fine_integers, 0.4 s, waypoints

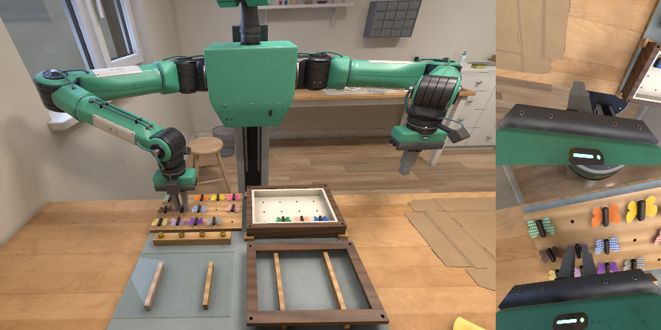R 485 -220 49, 0 0 -100, -1 100 0, 14. L 488 412 164, 0 0 -100, 1 -100 0, 0. Base. Camera 1024 -3 528, -85 -2 -53, 0 100 -3
48528,-22004,4874,-120,31370,-69,1390,48811,41167,16430,31401,213,75,0,0,0,0

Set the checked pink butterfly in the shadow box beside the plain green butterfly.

48565,-22035,4672,-109,31358,-66,990,48807,41190,16427,31401,214,73,13,-2,25,1
